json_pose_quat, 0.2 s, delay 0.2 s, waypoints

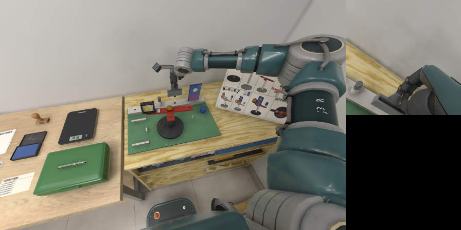R 637 -146 191, 1 0 -100, 100 -3 1, 0, tips 15 42 124, 24 54 126, 7 55 125, -10 40 58, -21 40 53. Base. Head -13 53. Camera 127 -21 634, 58 -13 -80, -22 -97 0
{"arm": {"position": [0.637, -0.146, 0.191], "rotation": [0.004, 0.718, 0.696, 0.004], "gripper": 0.000, "thumb": [0.015, 0.042, 0.124], "index": [0.024, 0.054, 0.126], "middle": [0.007, 0.055, 0.125], "ring": [-0.010, 0.040, 0.058], "little": [-0.021, 0.040, 0.053]}, "base": [0.000, 0.000, 0.000], "head": [-0.226, 0.926]}

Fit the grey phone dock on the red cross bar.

{"arm": {"position": [0.563, -0.121, 0.253], "rotation": [0.002, 0.710, 0.704, 0.000], "thumb": [0.017, 0.061, 0.116], "index": [0.022, 0.045, 0.122], "middle": [0.006, 0.045, 0.121], "ring": [-0.010, 0.041, 0.057], "little": [-0.021, 0.041, 0.052]}, "base": [0.000, -0.001, 0.000], "head": [-0.225, 0.926]}
